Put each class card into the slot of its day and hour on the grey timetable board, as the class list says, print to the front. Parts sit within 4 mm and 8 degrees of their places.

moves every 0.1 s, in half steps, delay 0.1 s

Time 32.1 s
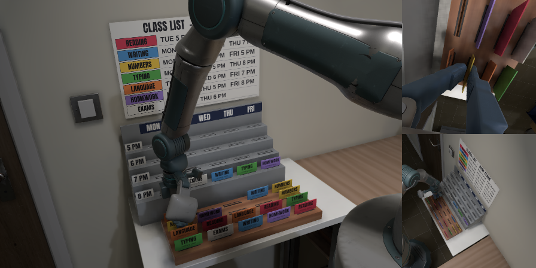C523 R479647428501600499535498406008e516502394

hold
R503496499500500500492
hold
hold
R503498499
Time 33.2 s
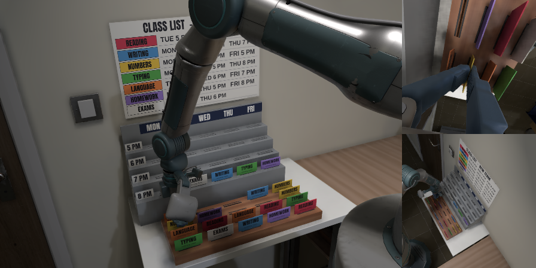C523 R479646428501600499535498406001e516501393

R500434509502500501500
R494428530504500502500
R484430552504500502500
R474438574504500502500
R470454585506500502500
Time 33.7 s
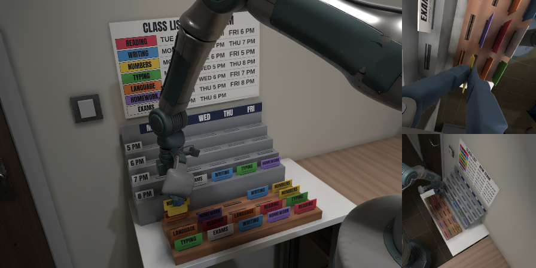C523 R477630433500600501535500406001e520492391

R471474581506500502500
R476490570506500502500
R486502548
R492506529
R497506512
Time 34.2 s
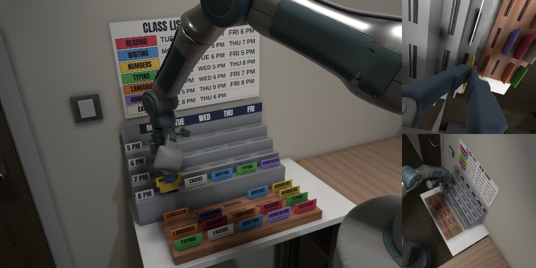C523 R470625452499600504535504407001e521498397

hold
hold
hold
R503504499
R501512498
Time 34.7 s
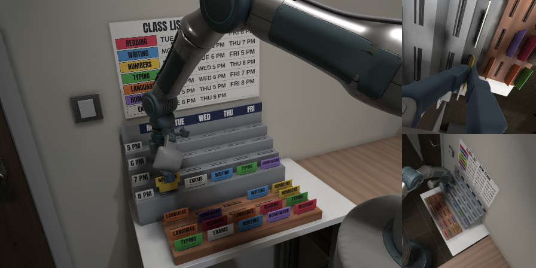C523 R469626454499600504535504407001e521500397

R501518498
R503518499
R503520499
R503522499
R503514499
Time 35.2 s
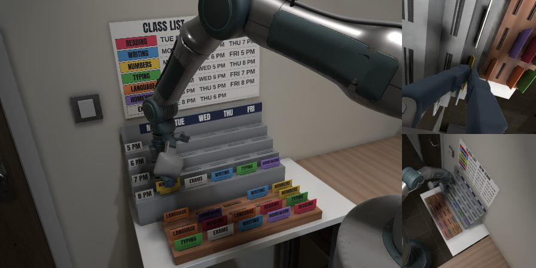C523 R469631454499600504535504407001e520504398

hold
hold
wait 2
R503498497500500500510
R503498497500500500503
hold
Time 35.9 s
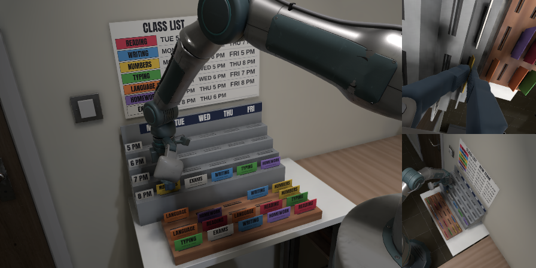C523 R469633454499600504535504406001e519505399

R504496495
R501486503
R502468501
R507452490
R513450471
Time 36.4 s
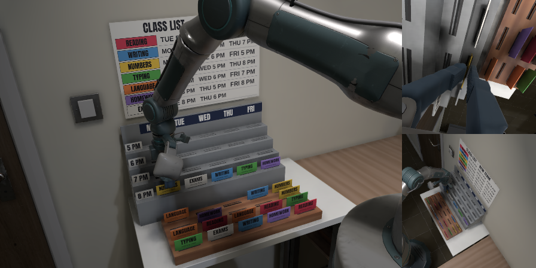C523 R469629453499600504535504406008e520503398

R523464442
R533482414498500499500
R542500394494500498500
R544512388
R543524390494500498500
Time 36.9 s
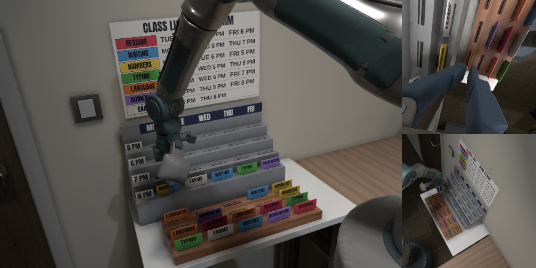C523 R476624434499600503535503406008e522488390

R543534390494500498500
R539546399494500498500
R534558412
R524564439496500498500
R514564469
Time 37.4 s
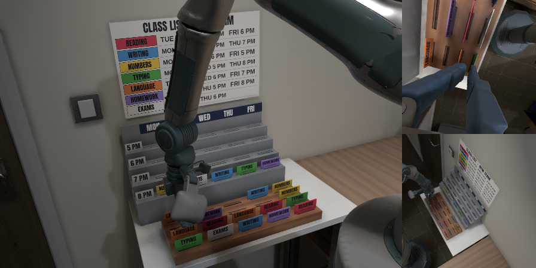C523 R485636410501600500535500406008e519485384

R507554494
R502540505
R500524504
hold
hold
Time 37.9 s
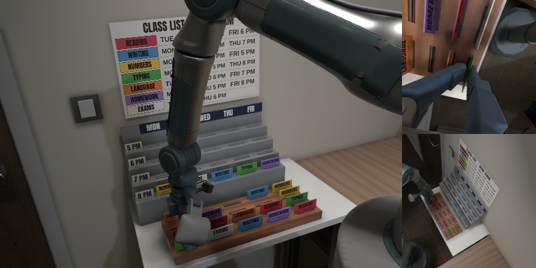C523 R486647408501600499535499406008e514494386

hold
hold
R502498501500500500492
hold
hold
hold
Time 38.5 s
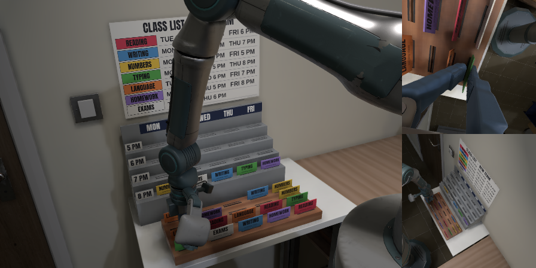C523 R486647408501600499535499406006e514495386

hold
hold
R503486499
R503466499
R503444503
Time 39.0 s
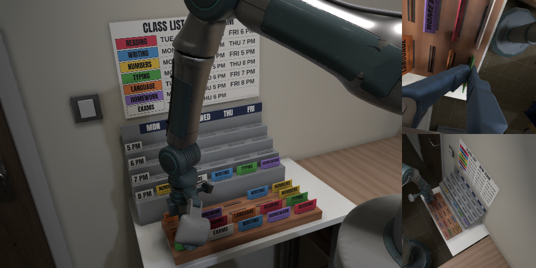C523 R486647408501600499535499406001e514494386

R500430509
R491426531
R481426559502500501500
R470432583
R467440597504500502500
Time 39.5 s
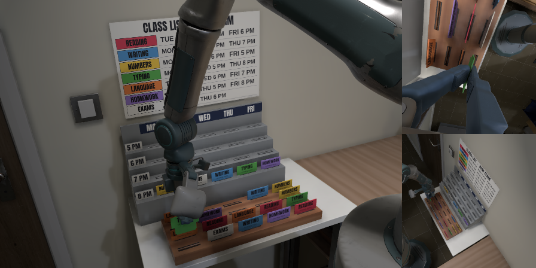C523 R484631414501600499535499406001e520484384

R464448602504500502500
R464454602506500502500
R464460604506500502500
R465468607506500502500
R465478605
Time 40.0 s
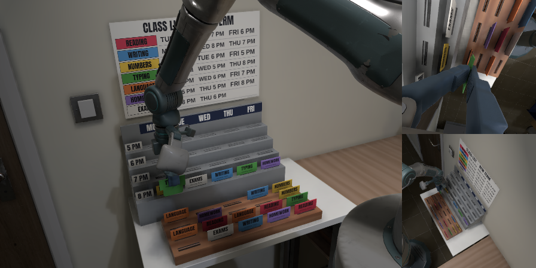C523 R474618440500600502535502406001e523487391

R467490595504500502500
R474498574
R483504549504500502500
R493504525504500502500
R499500508
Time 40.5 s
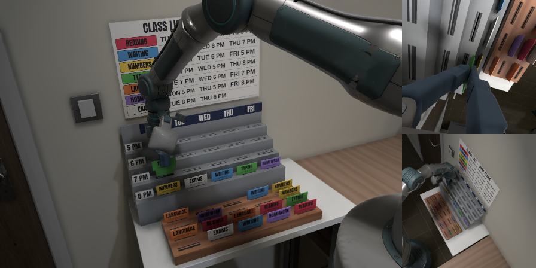C523 R466616462499600503535503406001e522502399

hold
hold
R503498499
R502502501
R502510501
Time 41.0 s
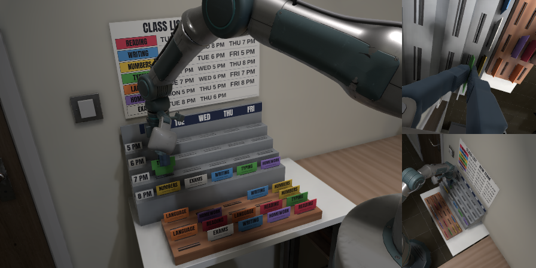C523 R465617463499600504535504407001e521503400

R503516499
R503518499
R503518499
R503522499
R503518499
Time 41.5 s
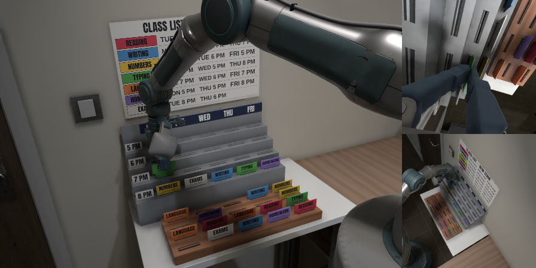C523 R465621464499600504535504407001e521506400

R503510499
hold
hold
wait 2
R503498499500500500510
R503498497500500500503
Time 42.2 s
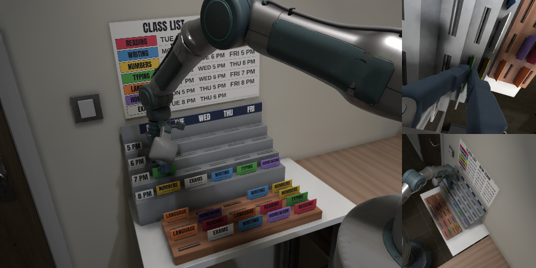C523 R465624464499600504535504406001e520508401

R503496497
R503496497
R501496503
R503480499
R503462497
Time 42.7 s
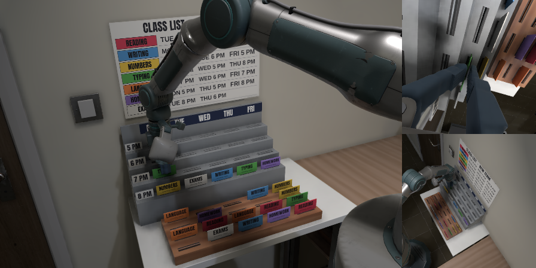C523 R465623463499600504535504406007e520507401

R507458488
R513474471
R521502446498498499500
R528528425496500498500
R534550412494500498500
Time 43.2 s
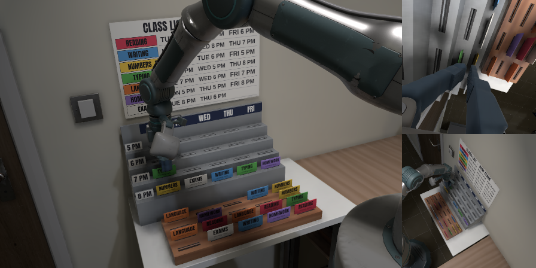C523 R468619456499600504536504407008e522499398

R534564412494500498500
R531576424494500498500
R526584439494500498500
R517578466
R507564488
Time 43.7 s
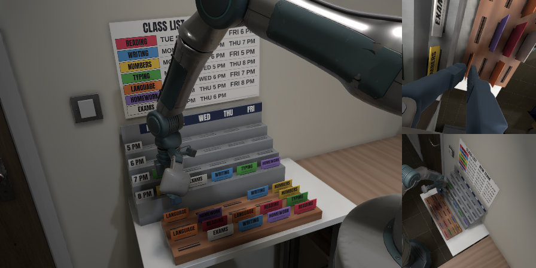C523 R475638437501600500535499406008e519498395

R502546501
R500532504499500502500
R500514504
R502502501
hold
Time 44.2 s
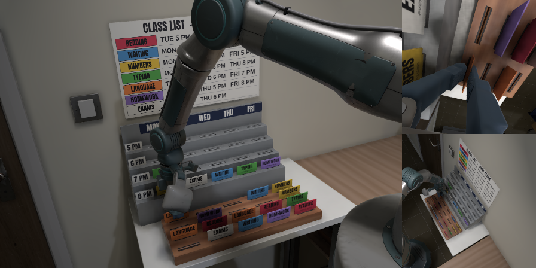C523 R475647437501600499535499406008e516507397

hold
R503498499
R503498499500500500492
hold
hold
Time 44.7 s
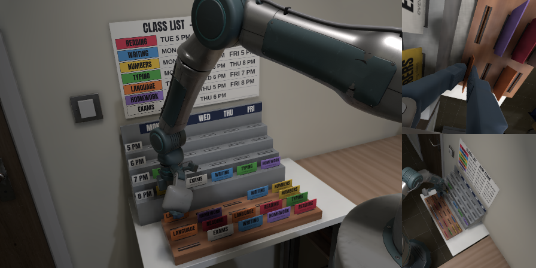C523 R475648437501600499535499406008e516507397

hold
hold
hold
R503490499
R503472499
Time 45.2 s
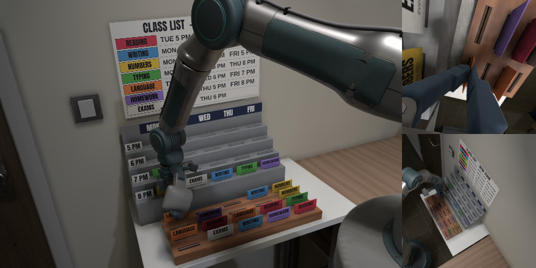C523 R475647437501600499535499406001e516507397

R504452500
R506434502
R511422514
R518414534502500501500
R527416553
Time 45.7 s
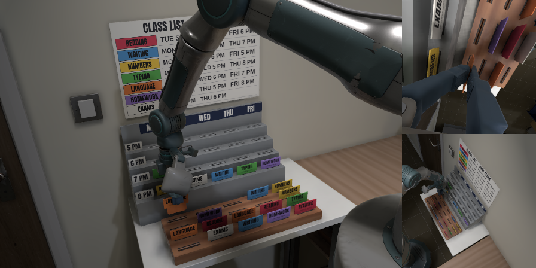C523 R476633439501600499535499406001e520498395

R534422567504500502500
R536430577504500502500
R538442584506500501500
R534456587
R528480582504500500500
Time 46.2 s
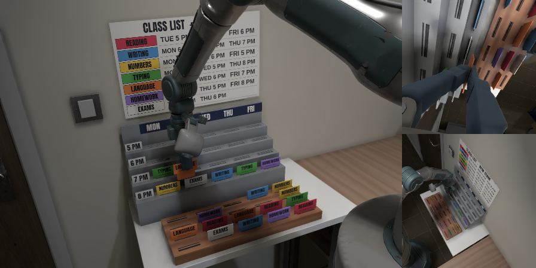C523 R484616458499600503536503407001e529490398

R518498569
R511510546
R503510523
hold
R502498501502500501500
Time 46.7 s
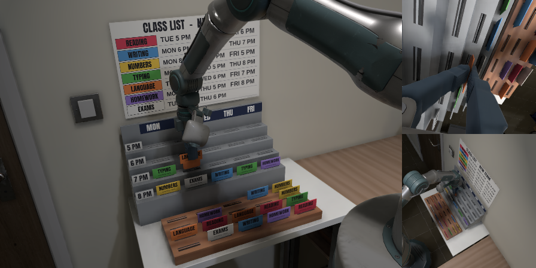C523 R487617471499600504535504407001e532496405

R501496498
hold
hold
hold
R502498496
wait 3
R501506498
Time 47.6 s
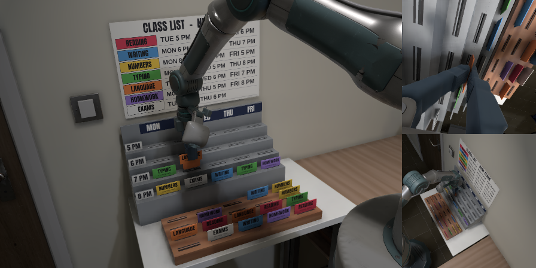C523 R487617471499600504535504407001e532496405

R501512498
R501518498
R502516501
R503520499
R503524499
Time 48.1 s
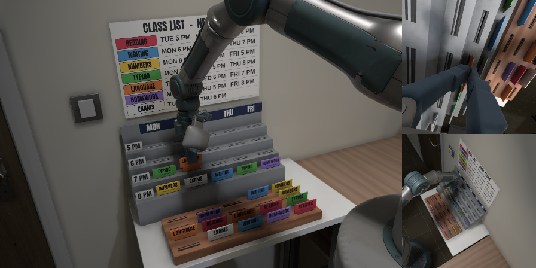C523 R487621471499600504535505407001e532498405

R501516498
R502506496
hold
hold
R502498496500500500510
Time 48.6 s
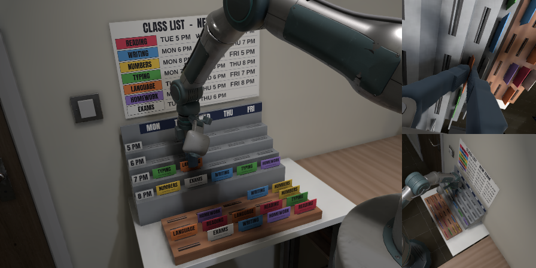C523 R487624472499600504535504406001e531501406

R502498496500500500503
R502496496
R500498504
R503488499
R503470499
